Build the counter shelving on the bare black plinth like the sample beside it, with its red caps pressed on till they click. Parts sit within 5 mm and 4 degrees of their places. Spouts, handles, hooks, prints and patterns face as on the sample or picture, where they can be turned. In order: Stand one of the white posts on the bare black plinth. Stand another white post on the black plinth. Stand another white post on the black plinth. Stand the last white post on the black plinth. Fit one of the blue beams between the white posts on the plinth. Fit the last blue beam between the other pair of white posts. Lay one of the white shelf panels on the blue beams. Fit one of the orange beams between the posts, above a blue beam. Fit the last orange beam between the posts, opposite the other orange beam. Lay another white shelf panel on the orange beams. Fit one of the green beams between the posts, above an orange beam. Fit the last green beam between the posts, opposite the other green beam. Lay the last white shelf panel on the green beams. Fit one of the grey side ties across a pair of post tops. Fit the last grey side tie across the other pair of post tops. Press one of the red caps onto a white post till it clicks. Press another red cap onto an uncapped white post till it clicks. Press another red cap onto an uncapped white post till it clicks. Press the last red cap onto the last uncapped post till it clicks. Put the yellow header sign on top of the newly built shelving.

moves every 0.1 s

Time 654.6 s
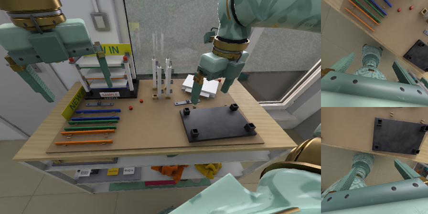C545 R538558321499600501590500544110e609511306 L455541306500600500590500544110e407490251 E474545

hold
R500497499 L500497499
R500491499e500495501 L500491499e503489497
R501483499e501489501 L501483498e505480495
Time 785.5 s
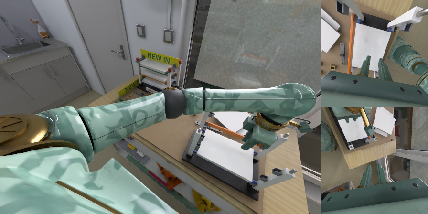C545 R614552278523590536549457576016e629533198 L578603304500600499451499413024e508559315 E534545

hold
hold
L492496503
L483492509
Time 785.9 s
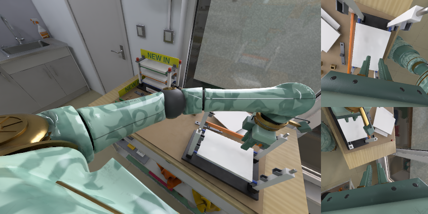C545 R615552278523590536550457576016e629533199 L577602305500600499451499413024e507559317 E534545

L472487515499500499500
L463483520
L457481522498501498500
L455480523498501498500e456494530
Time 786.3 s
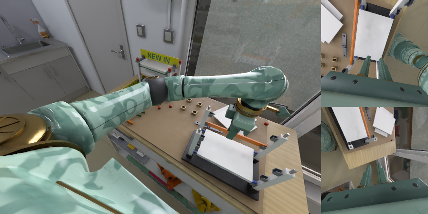C545 R615552278523590536550457576016e629533198 L563595313503600498450500413024e493556329 E534545

L455481523498501498500e455494526
L455482523498501498506e454493522
L454483524498501499500e452493519
L452485525498501499500e450494515
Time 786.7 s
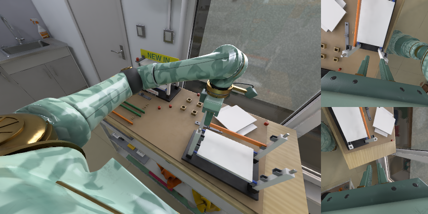C545 R615552278523590536550457576016e629533198 L546588322507600496449500414030e472554339 E534545

L452488525498500498500e448496511
L453490525498500498500e450499506
L453493525498501498500
L452495525498501498500
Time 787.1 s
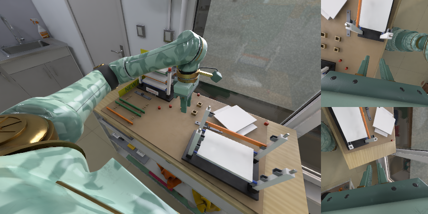C545 R615552278523590536550457576016e629533198 L523583334511599493449500414030e449554342 E534545

L451497525498501498500
L451498526
L452500525498501499500e454503488
L452502525498501498500
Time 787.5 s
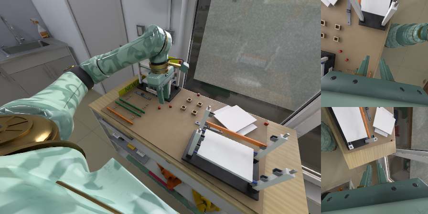C545 R615552278523590536549457576016e629533198 L502582345514599490448499415030e428554339 E534545

L452505525499501498500
L454509525499500498500
L455514524498500498500
L456519523498501498500
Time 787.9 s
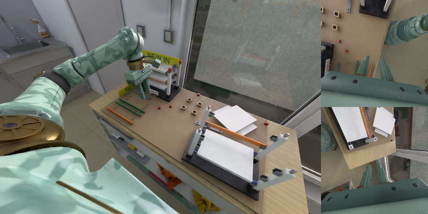C545 R615552278523590536549457576016e629533198 L481586356517598488447499415030e411554331 E534545

L458524522499501498500
L460529520499501498500
L463533519499501498500
L465536518499500497500e487506487
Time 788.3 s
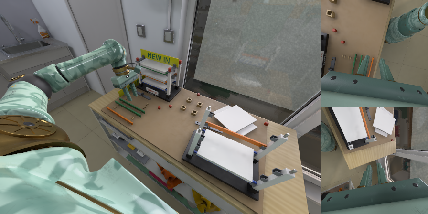C545 R615552278523590536549457576016e629533198 L463599365520597485445498416030e401553323 E534545

L467538518499500497500e491507490
L468539517499501498500e496508494
L468539517499501498500e500512496
L469539516499501498500
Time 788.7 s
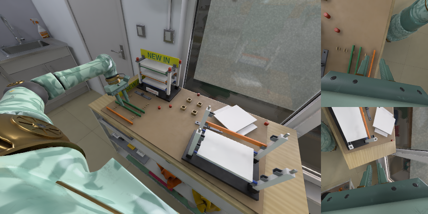C545 R615552278523590536549457576016e629533198 L448616373524595482445499417030e398557320 E534545

L470540516500501498500
L472540515500500498500
L478536512499500499500
L484530509
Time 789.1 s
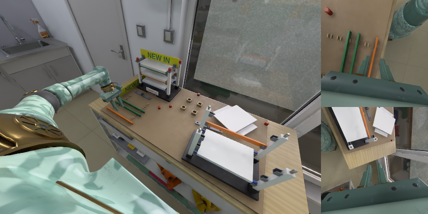C545 R615552278523590536549457576016e629533198 L435633379527594480444499417030e404566321 E534545

L491521506
L496514503501500500500
L498511501
L498510501
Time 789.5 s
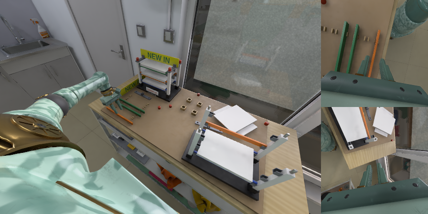C545 R615552278523590536549457576016e629533199 L432640380527594480444499417030e407571322 E534545

L499510501
L499508501
L499504501
L500501500
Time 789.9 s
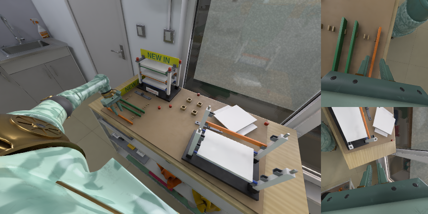C545 R615552278523590536549457576016e629533198 L431644381527594480444499417030e409572322 E534545

hold
hold
hold
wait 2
L500507500
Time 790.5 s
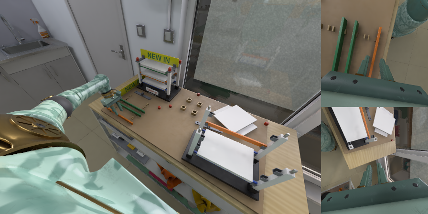C545 R615552278523590536549457576016e629533199 L431644381527594480444499417030e409572322 E534545

L500514500
L500516500
L500516500
L499514500
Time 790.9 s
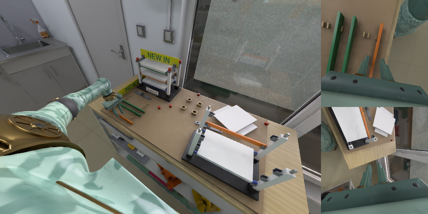C545 R615552278523590536549457576016e629533198 L431651381527594480444499417030e413575323 E534545

L500511499
L500506499
hold
hold
